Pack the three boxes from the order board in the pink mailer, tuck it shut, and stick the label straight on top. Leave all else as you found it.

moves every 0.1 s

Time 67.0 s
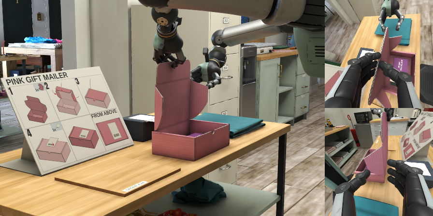C510 R536561708466534412407501536040t500470645i523528647m500528647r477528647e622503728 L506538663507569572588529463000t500508644i523495646m500492646r477493646e499482536

L509502493509504514500
L511503492510505517500t500493497i500502500r500504499e502510482
L511505492510506519500t500494497r500502499e503509482
L510507493510506520500t500493497i500504499m500506498r500502499
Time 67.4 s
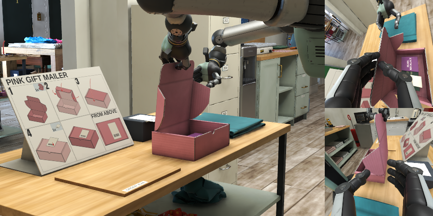C510 R536561708466534412407501536040t500470645i523528647m500528647r477528647e622503728 L510539660497558582574556463000t500508644i523493647m500491647r477495646e500486529

L510509493509506520500t500492496i500506498m500507497
L510511493508505521500i500507497m500508497
L509514495508505521500t500493497r500503499
L507516496507505521500i500508497
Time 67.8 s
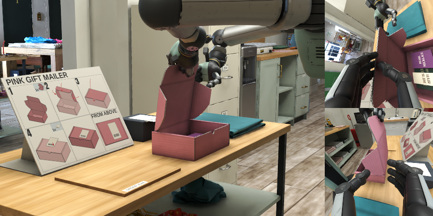C510 R536561708466534412407501536040t500470645i523528647m500528647r477528647e622503728 L514541658488545588552578467000t500507643i523490648m500490647r477496645e502494522

L505518497506504522500t500493497m500507497e503523494
L504520498505502522500e503525498
L503521499505501522500e503528503
L502521501505500522500
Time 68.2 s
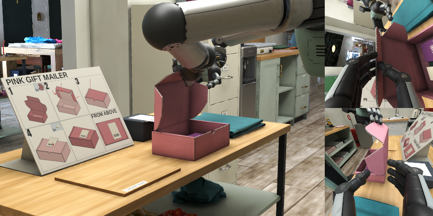C510 R536561708466534412407501536040t500470645i523528647m500528647r477528647e621503728 L515547657479529593518595475000t500506643i523489647m500489647r477495646e504504519

L501518501506500523500r500505498
L500516501506499523500i500509497m500507498
L498515501506497523500
L497515501506496523500m500506498r500504498e505531518
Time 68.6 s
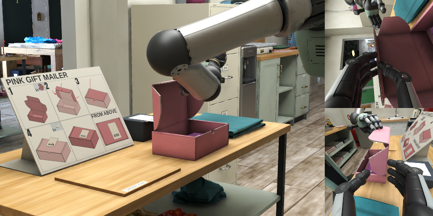C510 R536561708466534412407501536040t500470645i523528647m500528647r477528647e621503728 L515553657471512595486598483000t500507644i523489648m500490647r477496646e506518522

L496514502507496523500e505529520
L495513503507495522500
L495513504507494522500t500491495m500505498r500501499
L495511504507494521500
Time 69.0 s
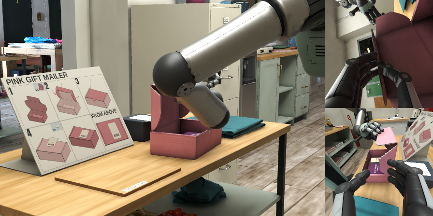C510 R536561708466534412407501536040t500470645i523528647m500528647r477528647e621503728 L514558658466494594459591491000t500508644i523488648m500490647r477497645e509531530

L495509503506495518500
L496507502505496514500
L498504501503498508500
hold
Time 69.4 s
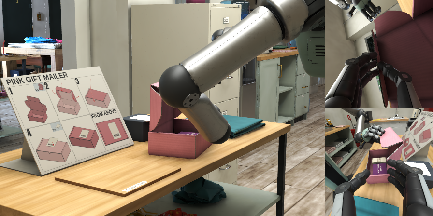C510 R536561708466534412407501536040t500470645i523528647m500528647r477528647e621503728 L512560659464480591442581495000t500507644i523488648m500490647r477497644e512538535

hold
L502499499499501497500t500493497i500508497m500504498
L502497498498502493500t500498499i500503499m500501499
L503494498497504489500t500501500i500499500m500499500r500499500e492485493
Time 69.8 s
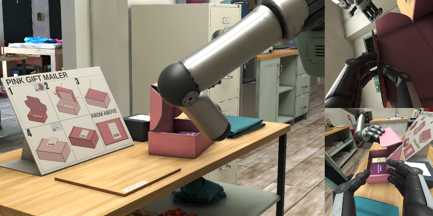C510 R536561708466534412407501536040t500470645i523528647m500528647r477528647e621503728 L512559659465484592448585495001t500507644i523488648m500489647r477496644e511537534

L504493497496505487500
L504493496496505485500t500501500i500498500r500499500
L504492495496505484500i500499500r500501500
L504490494497505484500t500502500i500498500m500500499r500500499
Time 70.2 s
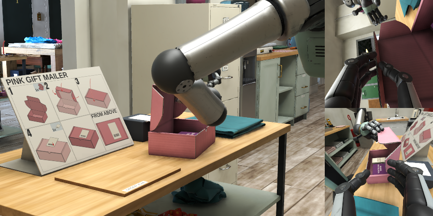C510 R536561708466534412407501536040t500470645i523528647m500528647r477528647e621503728 L514556658469497595469595493003t500508644i523486648m500487648r477494645e508529528

L505490492497504483500t500506500i500495499m500496499r500495499
L505489490497503483500t500510501i500493499m500492499r500488500
L505487487498503483500t500513501i500492499m500489499r500483501
L506486480497503482500t500514501i500491499m500486498r500483501e500472474
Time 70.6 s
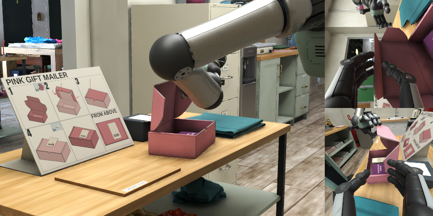C510 R536561708466534412407501536040t500470645i523528647m500528647r477528647e621503728 L516552653474508596495599490022t500518644i523479647m500478647r477481645e507521520

L506487474496503481500t500513500i500491499m500487498r500488501
L501489469494505479500m500494500
L497493466492507477500t500506500m500500501
L492498465489509475500r500499501
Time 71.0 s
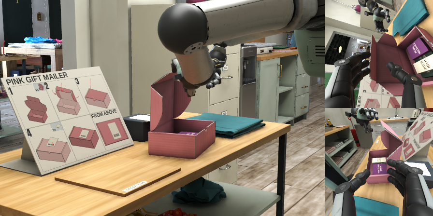C510 R536561708466534412407501536040t500470645i523528647m500528647r477528647e621503728 L516548641483522596523596482041t500528645i523472647m500470646r477473646e512505502

L487503466487511473500
L483505467486512472500
L480506471486512472500
L476507477486512472500
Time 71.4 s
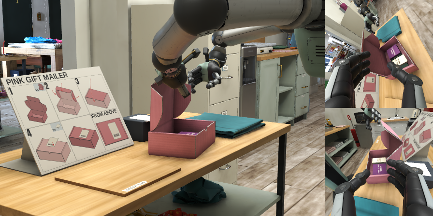C510 R536561708466534412407501536040t500470645i523528647m500528647r477528647e621503728 L508551625516542589558569457040t500529645i523472646m500472646r477472647e520496491

L471507484487512472500
L467508490487512472500e472496535
L466509494487511472500e469494546
L468509501488510475500e468498554
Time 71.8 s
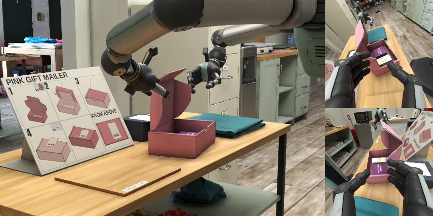C510 R536561708466534412407501536040t500470645i523528647m500528647r477528647e621503728 L495555620548543576572530437040t500529645i523472646m500472646r477472647e510494503

L471510508489509478500
R502499499 L475509516491508481500
L478508522493507485500
L484507522495505489500
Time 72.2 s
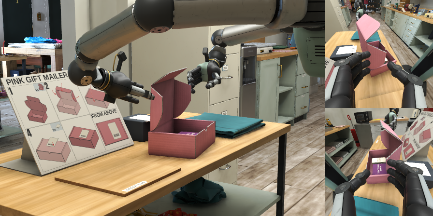C510 R536561708466534412407501536040t500470645i523528647m500528647r477528647e622503728 L484559627567536565569503428040t500529645i523472646m500472646r477472647e500495530

L489505518496503492500
L495502509498502496500
L500500502
hold
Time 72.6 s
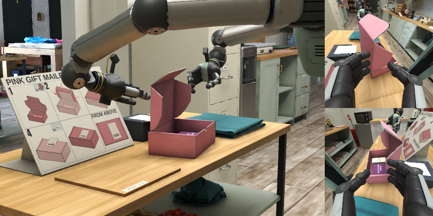C510 R536561708466534412407501536040t500470645i523528647m500528647r477528647e622503728 L482560631570534562567497426040t500529645i523472646m500472646r477472647e498497542

hold
hold
hold
L501500500
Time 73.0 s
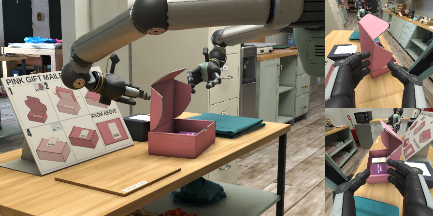C510 R536561708466534412407501536040t500470645i523528647m500528647r477528647e622503728 L482560631570534563567497426040t500529645i523472646m500472646r477472647e498497542

L501500500
hold
hold
R492500501500499500500 L502501497501496501500
R483500505500498501500 L503502494501493502500
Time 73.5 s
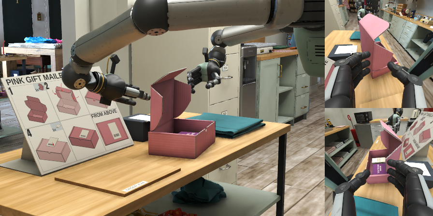C510 R535562709467534412407501535040t500470645i523528647m500528647r477528647e619502727 L482561631569534564569498428040t500529645i523472646m500472646r477472647e498498540

R473499506501498502500 L503503489502490502500
R469500507501497502500 L504504489502488502500
R471500503501496502500 L505504494502489502500
R475499497501495502500t500502500i500498500m500499500r500498500 L506502502502491502500t500499500i500502500m500501500r500502500
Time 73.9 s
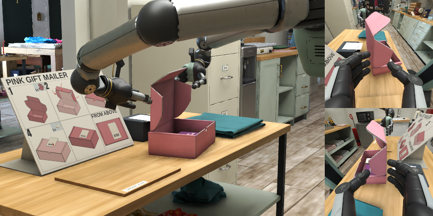C510 R523562712470534411405498531040t500470645i523528647m500528647r477528647e599502717 L483563627558535574578501438040t500529645i523472646m500472646r477472647e502503524

R483500490501494501500t500503500m500498500 L509500512501495502500t500498500i500501500
R489500484501494500500t500501500r500499500e484508485 L511499519500498501500t500495499i500503499m500503499r500503499
R492499482500494500500t500502500r500499500e491506490 L511498521t500498500i500502500m500502500r500501500
R495499481500493501500t500501500i500499500m500499500r500499500e491506490 L511499520t500497500r500502500
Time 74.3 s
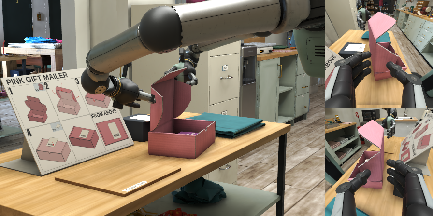C510 R515562706480535409402497521037t500472645i523526647m500526647r477527647e591505710 L486563634552535578582503443035t500527644i523474646m500474646r477475646e502506523

R497500481500494501500e492505491 L511499517t500501501i500500501m500500501r500500501
R499499483500495501500 L511499513501499501500r500499500
R501499484501497502500 L512499510501499503500m500501500r500499500
R504499485501498504500 L513499507501500504500i500501500m500501500
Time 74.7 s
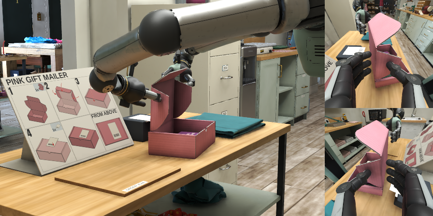C510 R514562699487535407401495512036t500472645i523526647m500526647r477526647e590504708 L490564640551535578583505444035t500527645i523474647m500474647r477474647e502508525

R508500488502500505500 L513499505502501505500
R512501490503501506500 L513500503503501506500
R515501491503502508500 L513501499504501508500
R517502491503503508500 L512502497504502508500e501496495
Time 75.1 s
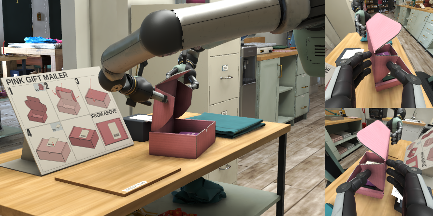C510 R517563694482537409402485513035t500473645i523526647m500526647r477526647e600499717 L495564642549537579580515443035t500527645i523474647m500475647r477474647e503508522

R518501491503504507500 L510502497503504507500
R518501491503505506500t500501500 L507501497503505506500
R517502492503505505500 L506501497502505505500
R517501492502505505500e534514512 L505501497502505505500
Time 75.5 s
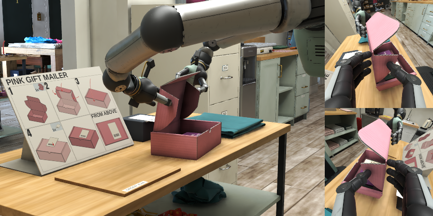C510 R524564691472539412405475519035t500473645i523527647m500526647r477526647e617501727 L498565640551539577574525438035t500528645i523474647m500475647r477474647e503506522

R516501491502506504500i500498499 L506502496502506504500
R516501490502506504500i500497499 L505502496502506504500
R516501490502506504500 L505500497502506504500
R515501490502506503500 L505501497502506503500
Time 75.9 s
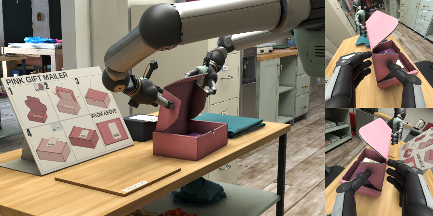C510 R530564687463540416408470526035t500473645i523527647m500526647r477526647e633507731 L500566639555539574568531433036t500528645i523474647m500475647r477474647e502504523

R513501491502505503500i500496499 L504501498502505503500
R510501493501503502500 L503501498501503502500t500499499
R505500496500502502500 L502500499500502501500
R501500498500501501500 Li500500499
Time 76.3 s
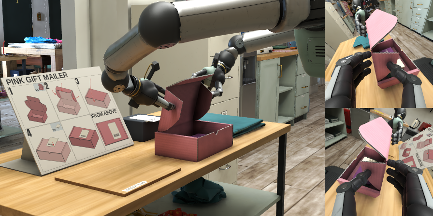C510 R535565685456540420411466531035t500473645i523526646m500526647r477526647e642509732 L501566638558540571562534429036t500528645i523474647m500475647r477474647e502504525

Ri500496500
Li500501499
R502500498 L502500499501500501500t500499500i500501500
R504501497502500503500 L504501497503500504500
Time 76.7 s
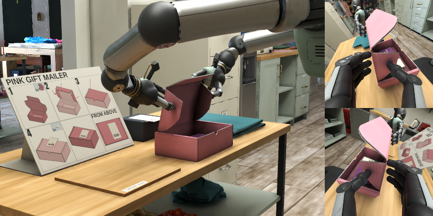C510 R535565685456540420411466531035t500473645i523526647m500526647r477526647e642509732 L501566638558540571561535429035t500528644i523474646m500475647r477474647e502504525

R507502495505500507500 L507502495505500506500
R510504493507500510500 L510503493507499509500t500499500
R511505491509500512500 L512505493509499512500
R512507491510500513500i500496499 L512506492510500513500
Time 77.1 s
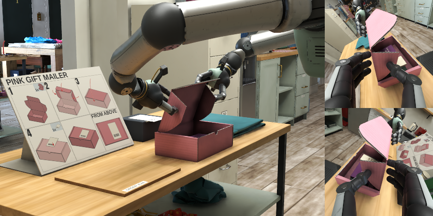C510 R538566682450541424417451527035t500473645i523526647m500526647r477526647e649509732 L505568636552541575556550434035t500527644i523474646m500475647r477474647e504505518

R512508491509500513500 L512508492509500513500
R511508492509500513500 L511508493509500513500t500499501i500502500
R510509492509500513500 L511509493509500512500
R508508494507500511500 L509507495508499510500e504501492
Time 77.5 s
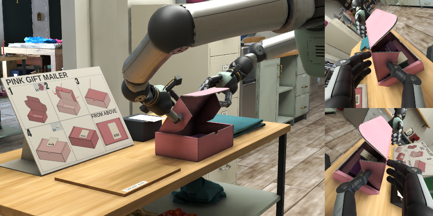C510 R543570679442541429429432519035t500473645i523525647m500526647r477526647e657510732 L509572632545540580544568441035t500527645i523474647m500475647r477474647e507506511

R507506495506500508500 L507506496506499508500e503500494
R504503497503500504500 L503502498504500504500
L502501499
L501500500500500500500
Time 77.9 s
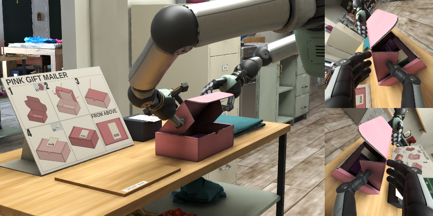C510 R544572678439540431434426515035t500473645i523525646m500526647r477526647e660511731 L511574631542539582539575446035t500527646i523475647m500475647r477474647e508506509

L501499500t500499499
hold
Lt500500499i500501500m500499500
L499497498t500504500i500496500m500496500r500496500
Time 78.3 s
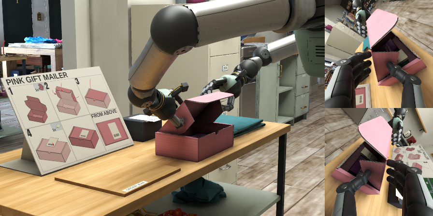C510 R544572678439540431434426515035t500473645i523525646m500526647r477526647e660511731 L511574631541539582539574445035t500527645i523475647m500475647r477474647e508506509

L497495495t500509500i500492500m500492500r500493500
L496493493498499499500t500514500i500488500m500490500r500490500
L496491492495498497500t500517499i500488500m500489500r500489500
L495488493491497496500t500515500i500488500m500488500r500488500
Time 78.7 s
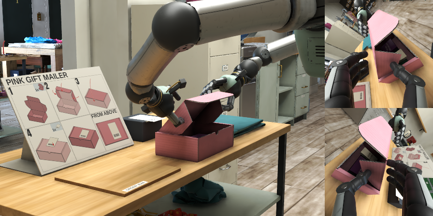C510 R544572678439540431434426515035t500473645i523525646m500526647r477526647e660511731 L509571629541541581541572443056t500539645i523464647m500465647r477465647e509504507

L496486493488496494500i500490500m500489500r500489500
L498486494486495493500t500505500i500493500
L499486495485494492500
L503486498483494492500
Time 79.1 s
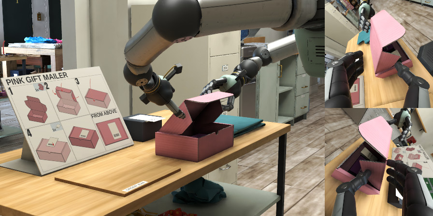C510 R544572678439540431434426515035t500473645i523525646m500526647r477526647e660511731 L507566627540551576551557435075t500547645i523455647m500455647r477455647e509499505

Rt500502500 L507486501481494491500
L511486505479493490500
L515487508478492489500
L517487510478492489500e486486531
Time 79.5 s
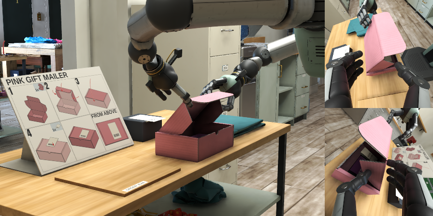C510 R544572678439540431434426515035t500473645i523525646m500526647r477526647e660511731 L511560628542565564565528429076t500548645i523454647m500454647r477454647e505494513

Rt500501500 L517487510478492489500e487484535
L516488511478492489500e486485538
L517489511478492489500
L517492513481493490500
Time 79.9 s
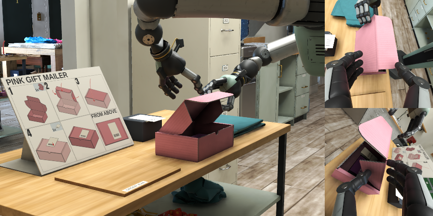C510 R544572678439540431434426515035t500473645i523525647m500526647r477526647e660510731 L519555633549576544576488437076t500548645i523454647m500454647r477454647e500488528

L517495515486495492500
Ri500496500 L517501518492498496500
L516504520496499498500
Ri500496500 L514505517
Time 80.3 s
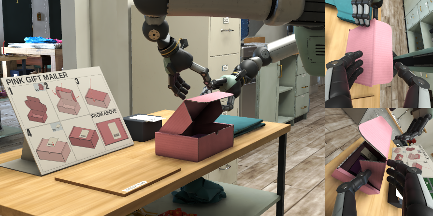C510 R544572678439540431434426515035t500473645i523526647m500526647r477526647e660510731 L526554641553577535577472443076t500548645i523454647m500454647r477454647e498488542

L511505513
Ri500496499 L506503506
L502500501
Rt500501499
hold
